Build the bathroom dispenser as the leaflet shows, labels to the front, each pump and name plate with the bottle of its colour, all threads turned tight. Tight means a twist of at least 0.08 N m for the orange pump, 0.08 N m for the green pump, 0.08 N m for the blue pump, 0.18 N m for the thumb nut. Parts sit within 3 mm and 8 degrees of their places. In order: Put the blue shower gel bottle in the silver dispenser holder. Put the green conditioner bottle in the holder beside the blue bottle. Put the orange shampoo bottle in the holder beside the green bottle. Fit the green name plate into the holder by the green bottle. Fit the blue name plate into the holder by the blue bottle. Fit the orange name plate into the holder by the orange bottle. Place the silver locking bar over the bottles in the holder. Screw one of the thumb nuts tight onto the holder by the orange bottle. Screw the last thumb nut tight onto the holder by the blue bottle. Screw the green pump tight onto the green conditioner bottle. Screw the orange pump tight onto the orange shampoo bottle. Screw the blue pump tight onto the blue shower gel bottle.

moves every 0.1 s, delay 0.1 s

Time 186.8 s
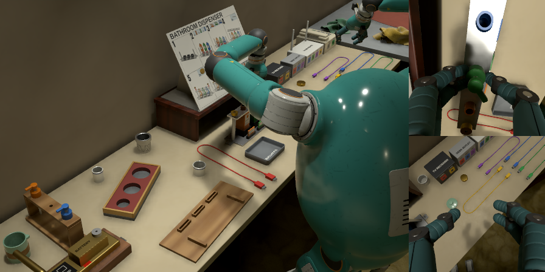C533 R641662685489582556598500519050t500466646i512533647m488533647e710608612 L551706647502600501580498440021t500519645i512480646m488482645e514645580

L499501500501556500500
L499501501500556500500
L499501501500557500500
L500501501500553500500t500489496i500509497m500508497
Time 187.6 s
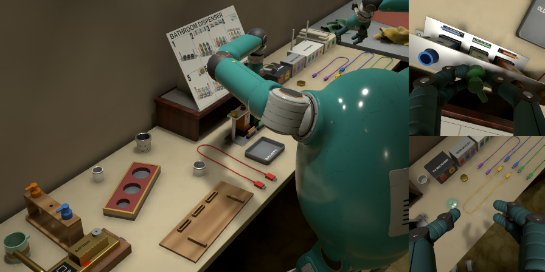C533 R641662685489582556598500519050t500466646i512533647m488533647e710608612 L550706647502600498469499405024t500521645i512479646m488481646e516645581

Lt500504500i500496500m500496500
Lt500508500i500493500m500491501
Lt500506500i500495500m500493501
hold
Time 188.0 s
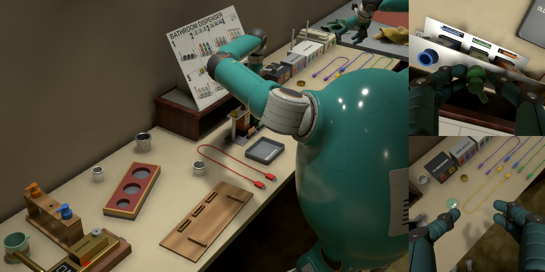C533 R641662685489582556598500519050t500466646i512533647m488533647e710608612 L550706647502600498469499405036t500527646i512474646m488475646e516645581

hold
L500500500500496500500m500499500
L501500500500477500500
L501499499500457500500
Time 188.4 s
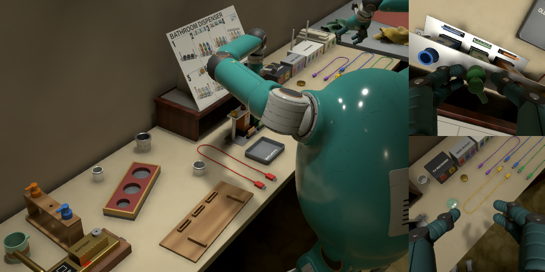C533 R641662685489582556598500519050t500466646i512533647m488533647e710608612 L550706647502600498475499403040t500529646i512472646m488472646e516645581

L500499499500447500500
L500500499500445500500
L501500500500445500500
L501500500500445500500
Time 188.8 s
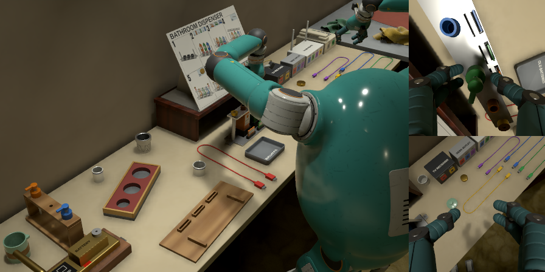C533 R641662685489582556598500519050t500466646i512533647m488533647e710608612 L551706647502600500550499414040t500529646i512472646m488472646e515645580

L501500500500445500500
L501500500500446500500
L501500501500446500500
L501499501499445500500
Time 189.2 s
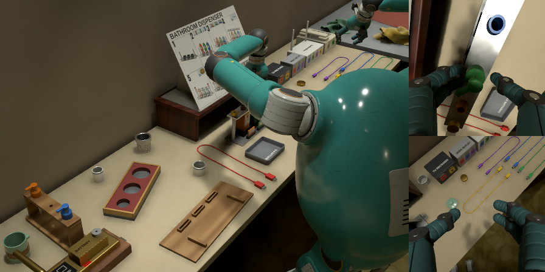C533 R641662685489582556598500519050t500466646i512533647m488533647e710608612 L551706647501600501597499478040t500529646i512472646m488472646e514645580

L501499501499445500500
L500500501500445500500
L500500501500445500500
L499500501500445500500
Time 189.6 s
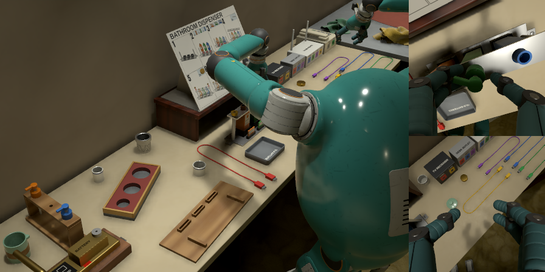C533 R641662685489582556598500519050t500466646i512533647m488533647e710608612 L551706647500600501582499557040t500529646i512472646m488472646e515645581

L499499501500445500500
L500500501500446500500
L500500501500446500500
L499500500500445500500
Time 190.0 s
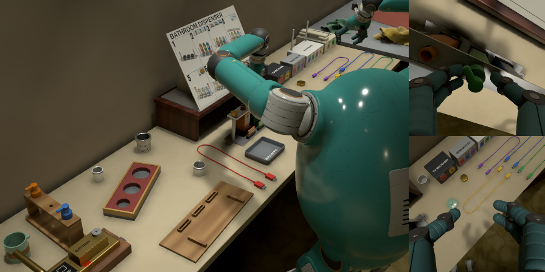C533 R641662685489582556598500519050t500466646i512533647m488533647e710608612 L551706648500600501515499599040t500529646i512472646m488472646e516645581

L499499500500445499500
L499499500500445499500
L499500500500445499500
L499500499500446500500
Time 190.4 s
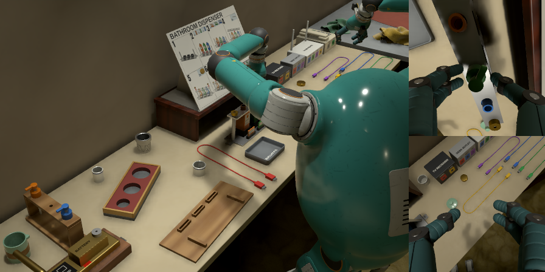C533 R641662685489582556598500519050t500466646i512533647m488533647e710608612 L551705648500600500437500578040t500529646i512472646m488472646e516645581

L499500499500446500500
L499500499500449500500t500496500i500503500m500504500
L500500500500468499500t500488500i500511500m500512500
L500500500500488499500t500488500i500511500
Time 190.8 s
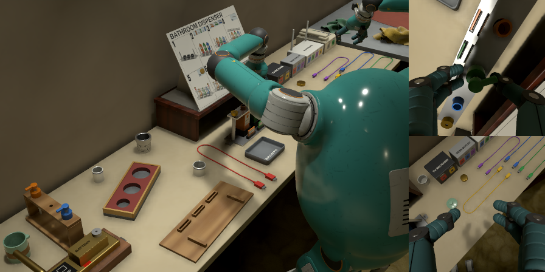C533 R641662685489582556598500519050t500466646i512533647m488533647e710608612 L550705647500600500401500514036t500527646i512473646m488474646e516645581

L500500500500498500500t500498499i500501500m500501500
Lt500495497i500504498m500503498
Lt500489495i500509497m500507497
L500500500500504500500t500485494i500511496m500511496
L500500500500524500500t500487495
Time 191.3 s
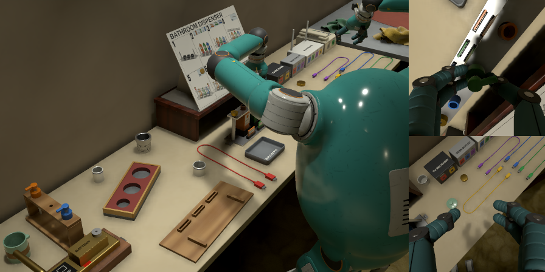C533 R641662685489582556598500519050t500466646i512533647m488533647e710608612 L550705648500600500400500510023t500520644i512479646m488481646e516645581

L500499500500546500500t500487495i500512496m500510497
L501499501500556500500
L501500501500557500500
L501500500500557500500
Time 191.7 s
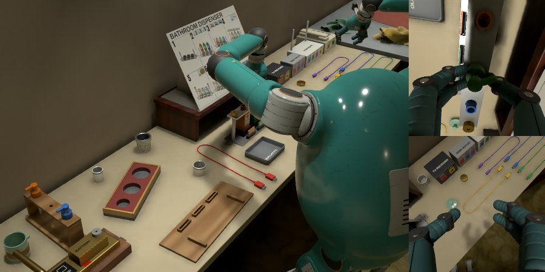C533 R641662685489582556598500519050t500466646i512533647m488533647e710608612 L551705648501600500421501562021t500519644i512480646m488482646e516645581

L501500500500558500500
L501499500500558500500
L501499500500558500500
L501500500501558500500
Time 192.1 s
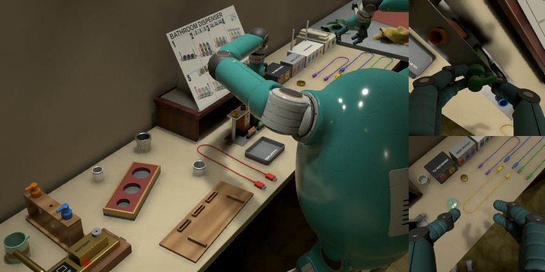C533 R641662685489582556598500519050t500466646i512533647m488533647e710608612 L551705648501600499496501600021t500519644i512480646m488482646e517645581

L501500500501558500500
L500500500500557500500
L500500499500557500500
L501499499500558500500
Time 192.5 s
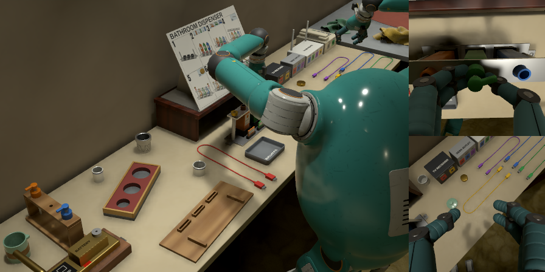C533 R641662685489582556598500519050t500466646i512533647m488533647e710608612 L551706648500600500573500568021t500519644i512480646m488482646e517645581

L501500500500558500500
L501500500500558500500
L500499500500558500500
L500499500500558500500
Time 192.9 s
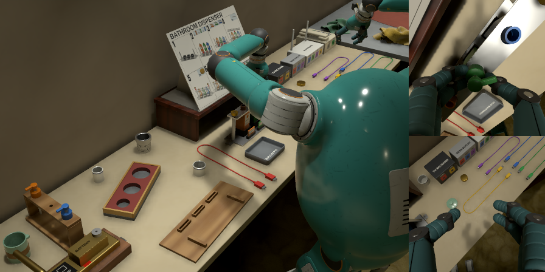C533 R641662685489582556598500519050t500466646i512533647m488533647e710608612 L551706647500600500600500499021t500519644i512480646m488482646e516645581

L500499500500557500500
L500500500500557500500
L500500500500558500500
L500500500500558499500
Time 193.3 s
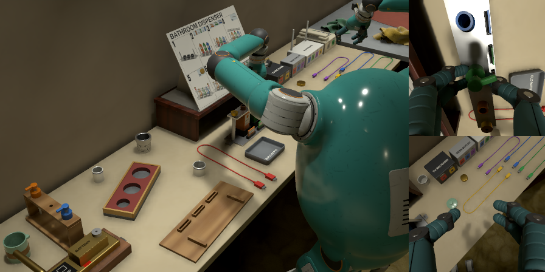C533 R641662685489582556598500519050t500466646i512533647m488533647e710608612 L551706647500600500556500417021t500519644i512480646m488482646e516645581

L501500500500554499500
L503499500500535500500
L505499499500514500500t500487496i500516495m500504499
hold
